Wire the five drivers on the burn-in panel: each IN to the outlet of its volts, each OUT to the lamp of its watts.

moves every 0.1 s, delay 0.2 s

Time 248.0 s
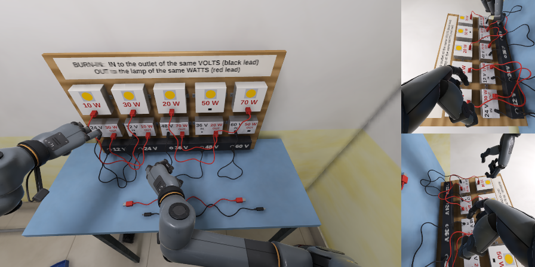C546 R480627325524566571424468556022t517521608i526574609m506544575r487541567e573619258 L413603342467566568425526439022t517480608i526428609m506456575r487459566e375555217

R546514493498516499500i500496500e518501478 L528521504499484500500i499504500e498519540
R544514495498515499500 L525521504499485500500t500499500e503541532
R544514497498515499500t500502500 L528525502499486499500t500498500
R546516498498515499500t500501500i500497499r500500499 L530530499499485499500t500499500
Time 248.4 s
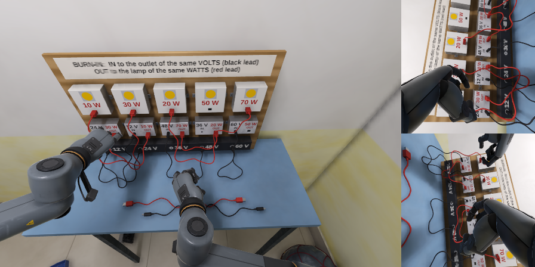C546 R499633322539568562438470572016t517523607i526568609m506544575r487541567e581619248 L424612344452566557443526422016t517477607i526433609m506456575r487459566e374565234

R548516500498515499500t500505499i499494498m500500497r500500497 L532534495498484499500t501497499i500504499m500500499r500500499
R549516501498516499500t500501500i500499500m500499500r500499500e516496485 L532535492498484500500t500498500i500500501m500500501r500500501
R549517503498516499500i500503501m500500501e514495487 L530537487498484500500t500497499i500503499m500500499r500501500
R548518505499516499500e513495488 L526539482498484499500t499499501i500498501m500500501r500500501
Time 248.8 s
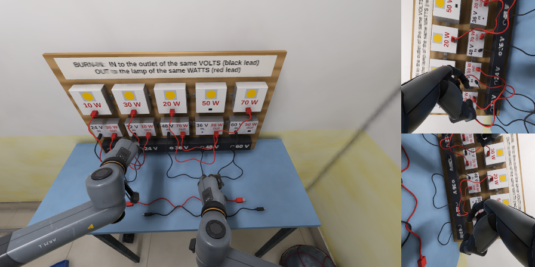C546 R521640321552570549456473585011t518527607i526564608m506544573r487541565e589618240 L437626342441568543463525411012t518474607i526436608m506456574r487459566e386593244

R548518506499516499500e511495489 L521541476498483499500
R547518507498516499500e509496492 L517541471499483500500t500501501
R546520508498516500500e506497494 L513540468499483500500i500499500
R546520510498516500500e505498496 L509541466498484499500
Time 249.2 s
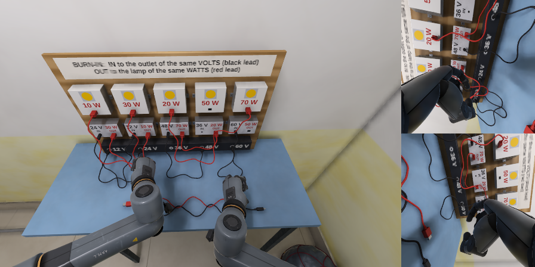C546 R542648323562570534477475594014t517525607i526568609m506544575r487540567e593615236 L446643332433569526486523404011t517473608i526434609m506456575r487459567e402610245

R544521511498516499500 L505540466498484499500
R538521511498515499500 L502536470499483499500
R528520509498515500500 L500532478498483499500
R519519507498515500500 L499527486498483500500
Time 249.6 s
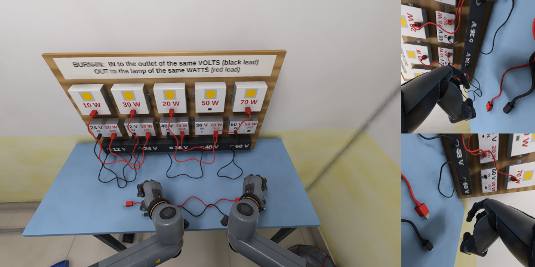C546 R560657327569571516499478598014t517525607i526568609m506544575r487540567e594615235 L449660317429570508511521403012t517474608i526434609m506456575r487459567e413618238

R510514505499511499500 L499517494499488500500e517507503
L500507498
R500500501500501500500
hold
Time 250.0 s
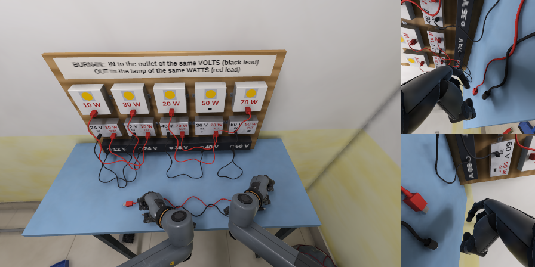C546 R566663329571571504515480597014t517525607i526568609m506544575r487540567e589618237 L449668312429570494527520406012t517474608i526434609m506456575r487459567e420621238

L500500499500499500500
hold
L500500501
R499501501
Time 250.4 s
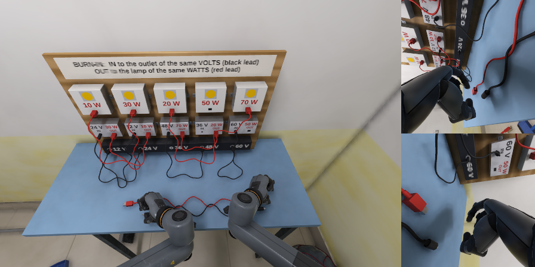C546 R566663329570571504515480597014t517525607i526568609m506544575r487540567e589618238 L449668312429570494528520406012t517474608i526434609m506456575r487459567e420621238

R499501501
hold
hold
L500513500499502500500
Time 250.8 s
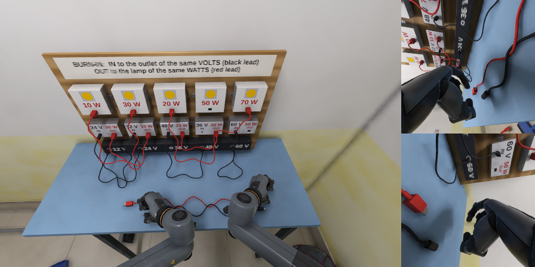C546 R566663329570571504515480597014t517525607i526568609m506544575r487540567e589618238 L449668313429571494528520406012t517474608i526434609m506456575r487459567e420621238

L500525500499504500500
L500525500
L500518500
L500513499
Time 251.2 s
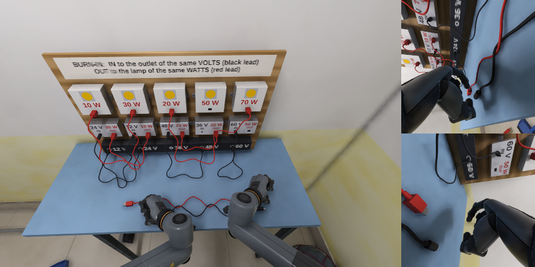C546 R566663329570571504515480597014t517525607i526568609m506544575r487540567e589618238 L449676313429570496525519405012t517474608i526434609m506456575r487459567e421621238

L500509499
L500505500
L499503500
hold
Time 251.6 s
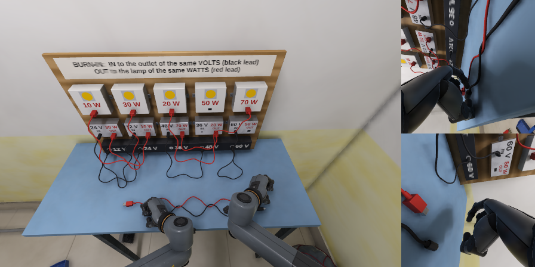C546 R566663330570571504515480597014t517525607i526568609m506544575r487540567e588618238 L449679313429570496525519405012t516473607i526434609m506456575r487459567e422621238

hold
Lt502495500i500505500
hold
hold
Lt501498500i500505500
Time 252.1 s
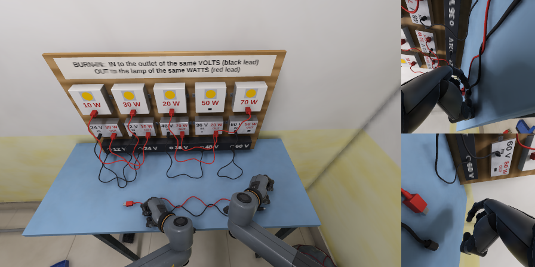C546 R566663329570571504515480597014t517525607i526568609m506544575r487540567e588618238 L449679313429571496525519405008t517470607i526436609m506456575r487459567e422621238

hold
Li499505500
Lt500499500i499505500
Lt500498500
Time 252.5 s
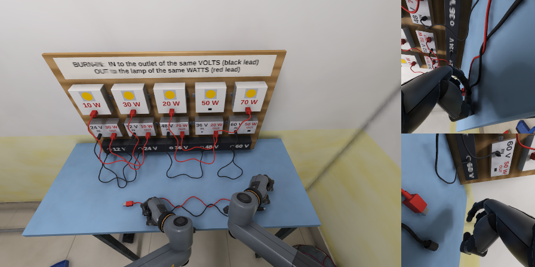C546 R566663329570571504515480597014t517525607i526568609m506544575r487540567e588618238 L449679313429571496525520405004t517468607i525439609m506456575r487459567e422621238

Lt500497500i500505500
Lt500501500i500501500
Lt501498499i500503499m500500499r500500499
Lt501495498i500506497m500500497r500500497
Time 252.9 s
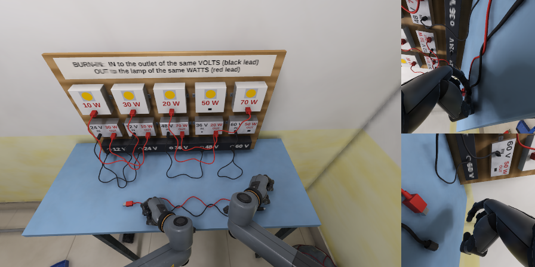C546 R566663329570571504515480597014t517525607i526568609m506544575r487540567e588618238 L449679313429571496525520405002t517467608i525441609m506456575r487459567e422621238

Lt501493497i499507496
Lm500500497r500500497
L499502498i500507497m500500497r500500497
L500500498m500500497r500500497
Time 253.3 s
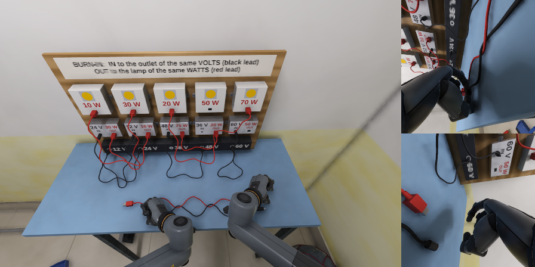C546 R566663329570571504515480597014t517525607i526568609m506544575r487540567e589618238 L449679313429571496525520405001t517466606i525441608m506456572r487459564e422621238

L500497498m500500497r500500497
L499491499i499508497m500500497r500500497
L499483500t501497499i500505498m500500497
L500476500t501499500i500503499m500500497r500499498e493497501
